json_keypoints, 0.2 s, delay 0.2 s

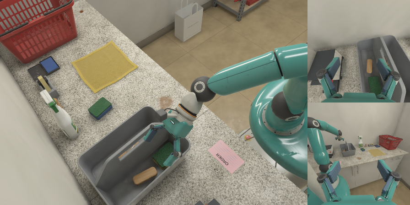R 264 -113 435, 30 95 -12, 95 -30 5, 96. L 195 693 267, -5 82 -58, 98 -7 -19, 96. Camera -56 841 958, 47 -30 -83, -62 -78 -7
{"right": {"points": [227.6, -226.6, 449.6, 208.9, -95.8, 432.6, 319.4, -130.7, 438.3]}, "left": {"points": [201.0, 595.4, 336.4, 251.9, 689.0, 256.3, 138.3, 697.5, 278.0]}}

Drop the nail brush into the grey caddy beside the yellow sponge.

{"done": true}
